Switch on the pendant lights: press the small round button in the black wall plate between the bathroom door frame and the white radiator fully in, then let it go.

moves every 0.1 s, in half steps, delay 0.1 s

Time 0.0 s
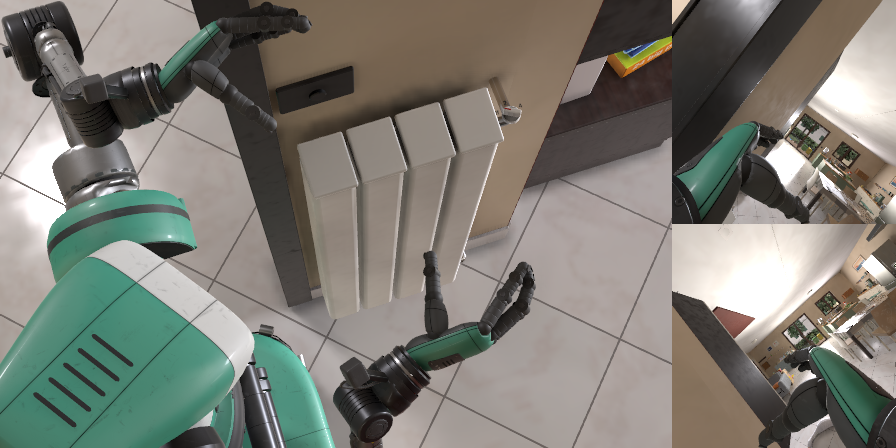C571 R536788332525498597591467476096t515488623i521606624m504606625r487607622l472604602e504870246 L480744377595507471470528409096t515512623i521394624m504394625r487393622l472396602e390805419

hold
Rt507504501i500503499m500501500
Rt537527501i501509496m500509499r500504499
Rt558557487i503525486m500522495r499513495l497504497
Rt552583467i505531479m500539482r497528485l494509493
Rt513589453i505531475m500536479r495531480l490516486
Rt487564462l491516485
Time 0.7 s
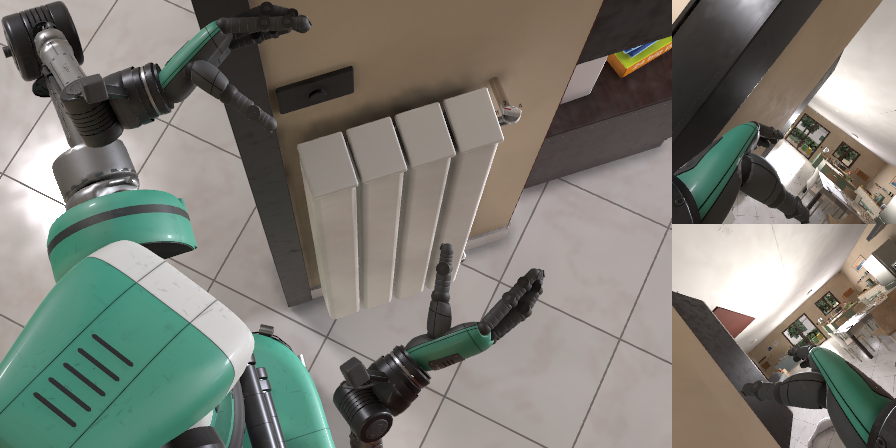C571 R536788332525498597591467476076t573537613i524627613m504629620r486620617l470606601e504870246 L480744377595507471470528409096t515512623i521394624m504394625r487393622l472396602e390805419

Ri501503496m501507493r498509492l494508492
Rt488511495i500499501m501499501r500503497l497503497
Rt494498506i501491509m500474517r501489509l499499500
Rt490489513i502482515m500417515r503441520l502475513
Rt482483516i503478517m501394474r506401493l511433505
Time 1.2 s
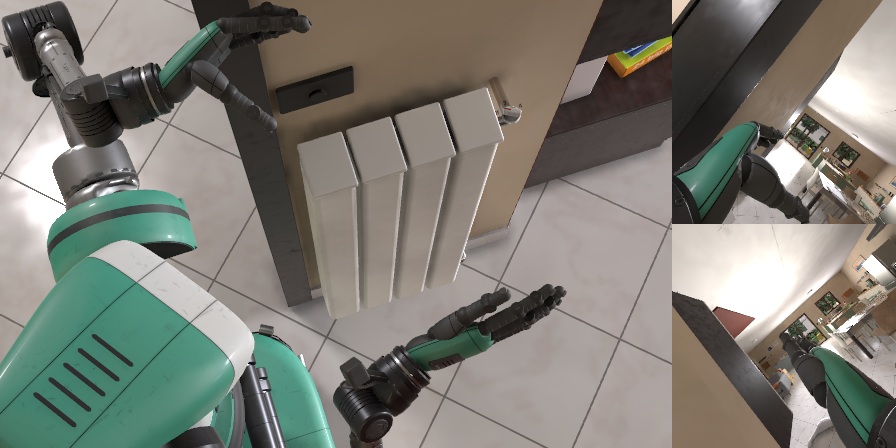C571 R536788332525498597591467476028t560600578i527640601m505645609r483640602l461618592e504870246 L480744377595507471470528409096t515512623i521394624m504394625r487393622l472396602e390805419

Rt475482512i502482512m501418446r506411452l516422472
Rt478490506m501467448r504452439l513446453
Rt486495501l507483458
Rt492493497i499492504m500500493l503500484
Ri499493503m500501495r500501496l501501494
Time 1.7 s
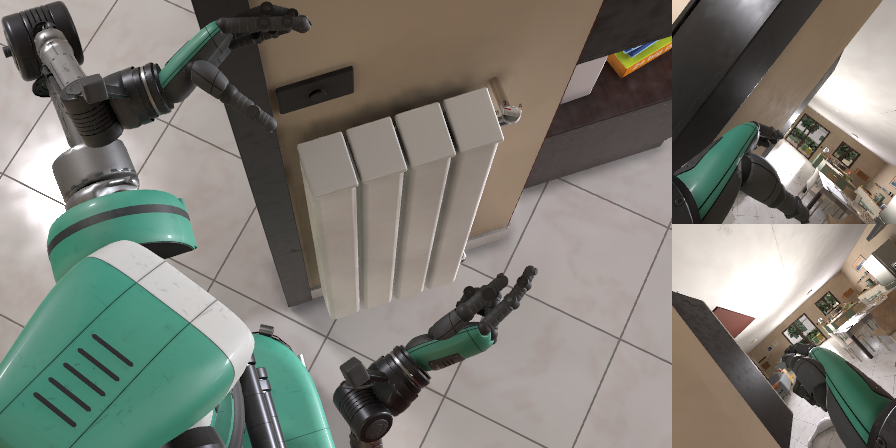C571 R536788332525498597591467476000t532587598i530617618m505539569r490537562l478536562e504870246 L480744377595507471470528409096t515512623i521394624m504394625r487393622l472396602e390805419

R494504507498498499500l500501497
R487514517496496499500t500498500m500501497
R472528534490492497500
R459542549487486494500
R448550558485482494500e492506498
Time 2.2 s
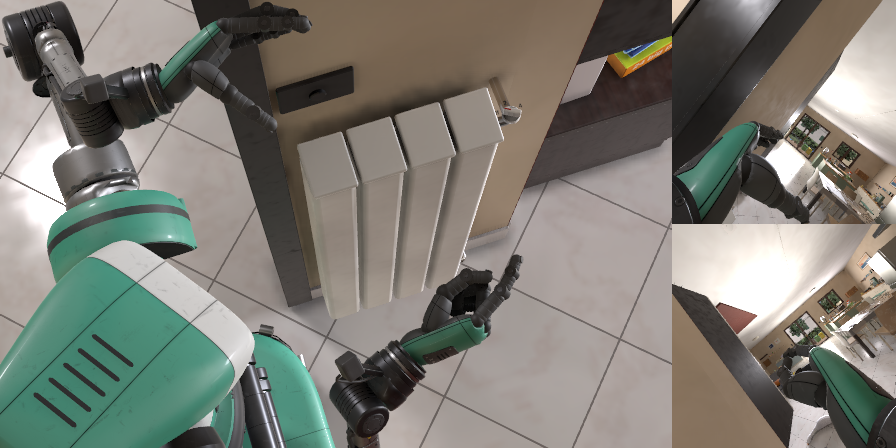C571 R532792337520503598592465482000t533579595i529610621m505540564r490538558l478538555e502872247 L480744377595507471470528409096t515512623i521394624m504394625r487393622l472396602e390805419

R443554561483482493500e496504501
R441554560481482493500e496502505
R439554560481480495500e497502510
R437554559479480494500e499500510
R438556557479480492500e502498513
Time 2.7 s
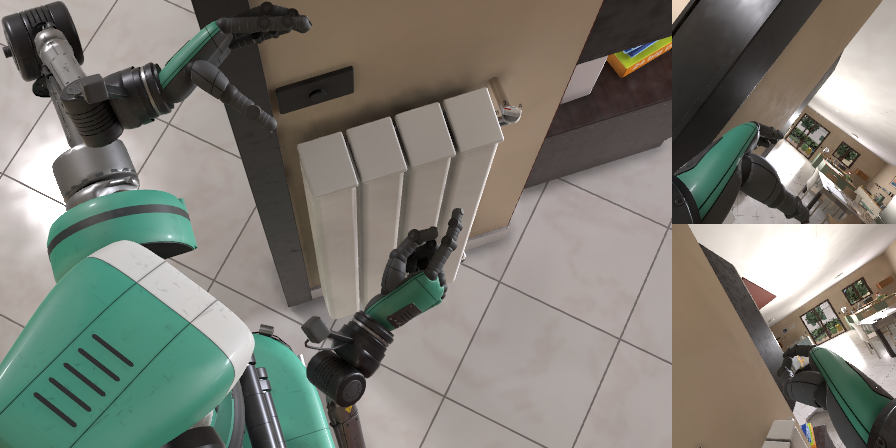C571 R517806352506516599591458501000t533578595i529610621m505540564r490538558l478538555e501873248 L480744377595507471470528409096t515512623i521394624m504394625r487393622l472396602e390805419

R436554557479480492500e506496516
R434554556479478494500e509492521
R435550554477476492500
R435550554476476491500
R439546555476476491500
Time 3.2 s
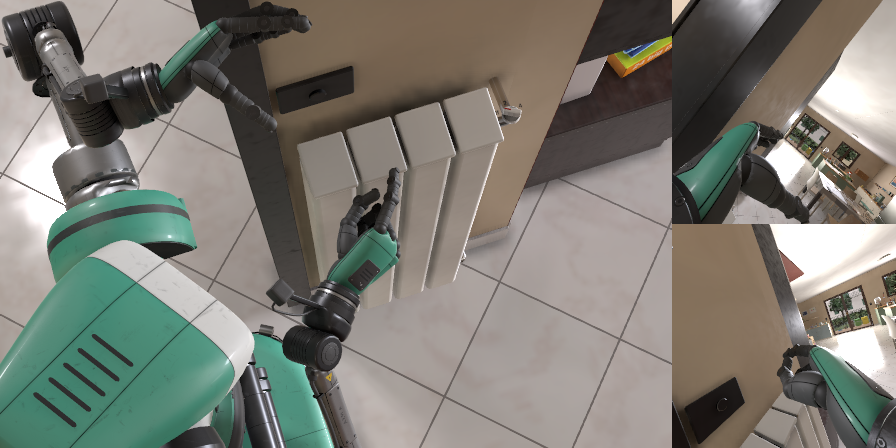C571 R497823369487538592584454530000t533578595i529610621m505540564r490538558l478538555e503871255 L480744377595507471470528409096t515512623i521394624m504394625r487393622l472396602e390805419

R443540554476476491500
R450532550476474491500e526462541
R458526546475474493500e530454542
R470516541475476493500
R479508538477478492500
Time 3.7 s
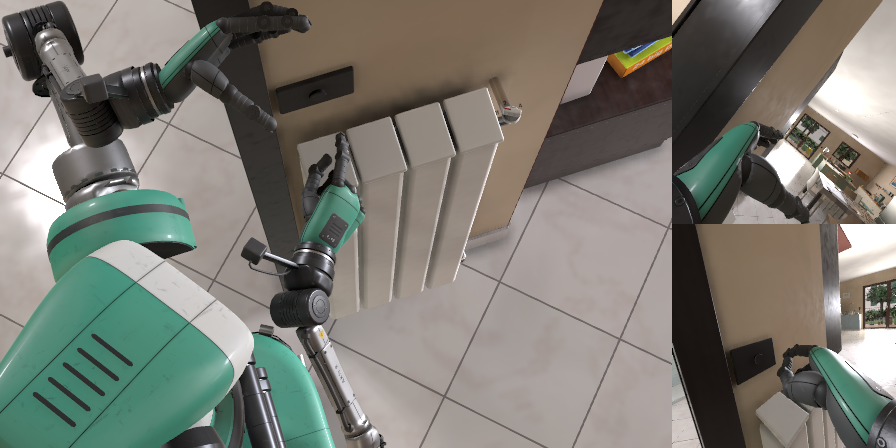C571 R483834383471559575570459559000t533578595i529610621m505540564r490538558l478538555e509861267 L480744377595507471470528409096t515512623i521394624m504394625r487393622l472396602e390805419

R487500530483482493500
R495496519489488495500
R500494508492494498500
R501496502
hold
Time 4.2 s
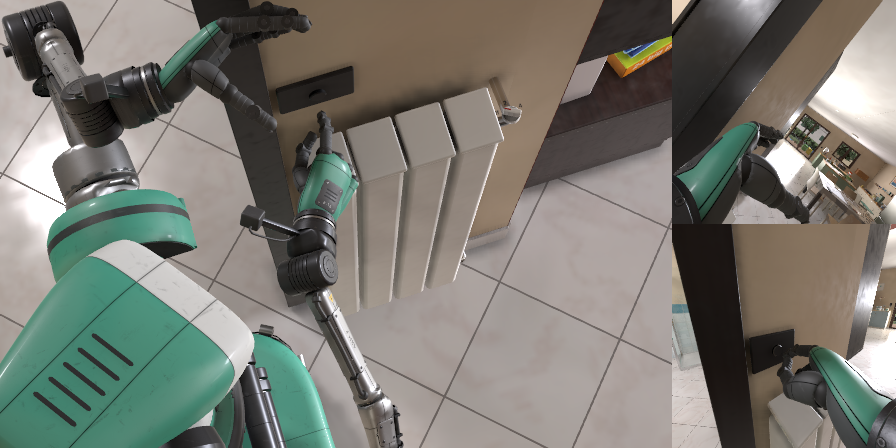C571 R480834388466569564560464571000t533578595i529610621m505540564r490538558l478538555e512854272 L480744377595507471470527409096t515512623i521394624m504394625r487393622l472396602e390805419

hold
R500500500
R499502504
R498504508
R497504510
R497502510
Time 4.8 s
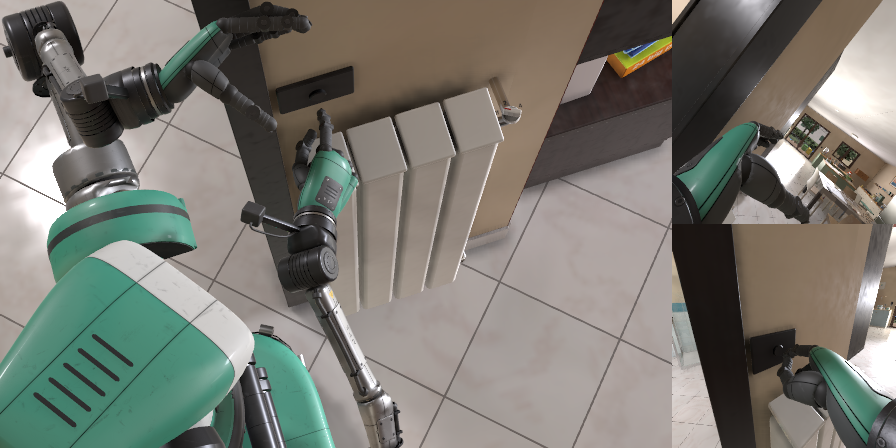C571 R480835390466569563560464571000t533578595i529610621m505540564r490538558l478538555e512854273 L480744377595507471470528409096t515512623i521394624m504394625r487393622l472396602e390805419

R497502512
R497500512
R497500510
R497500510
R497500510e505488505
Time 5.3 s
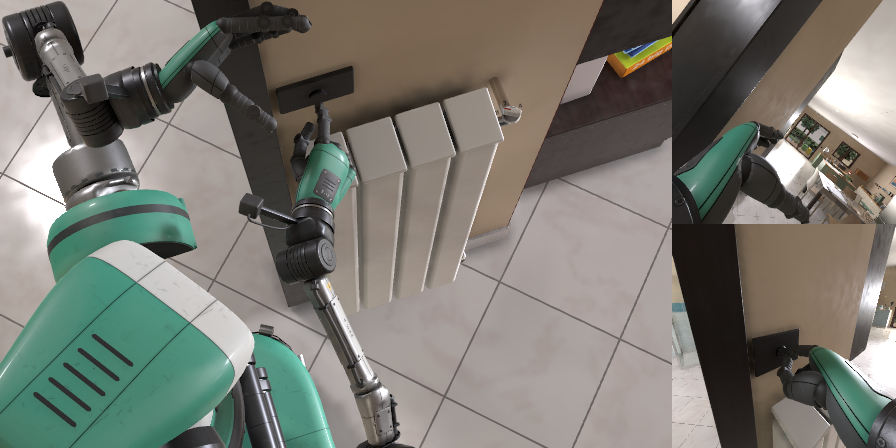C571 R479835393466569563560464571000t533578595i529610621m505540564r490538558l478538555e511854275 L480744377595507471470528409096t515512623i521394624m504394625r487393622l472396602e390805419

R495500511e509480505
R495498509e509480505
R497498510e507482504
R497500512e509482507
R494500513i502501500e509480507
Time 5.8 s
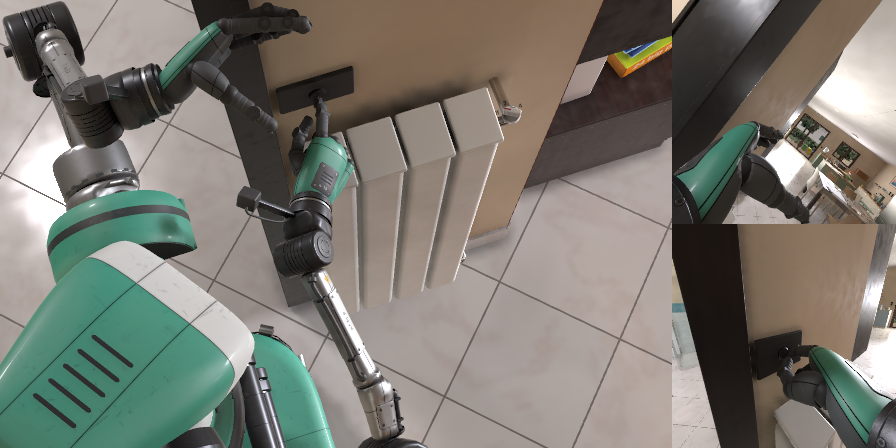C571 R478835395466569564560464571000t533578595i527608622m505540564r490538558l478538555e512850277 L480744377595507471470528409096t515512623i521394624m504394625r487393622l472396602e390805420

R493502517e506480508
R492504521e506478510
R497504503498498499500i505505498e500504500
Ri505506498 L497502510
Ri505506498
